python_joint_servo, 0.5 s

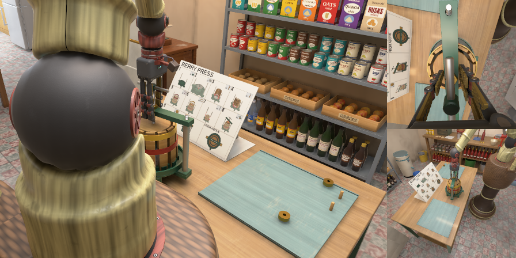R joints -36 29 29 83 0 39 -59, 535 362 232, 0 0 -100, -100 -8 0, 41. Torso joints 396. Base. Camera -144 -268 678, 72 50 -48, 59 -81 4
arm.servo_j([-0.622, 0.507, 0.499, 1.451, -0.001, 0.676, -1.032])
arm.gripper.move(0.041)
torso.move(0.396)
base.move(0.000, 0.000, 0.000)

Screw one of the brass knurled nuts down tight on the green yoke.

arm.servo_j([-0.622, 0.474, 0.486, 1.464, 0.000, 0.710, -1.033])
arm.gripper.move(0.048)
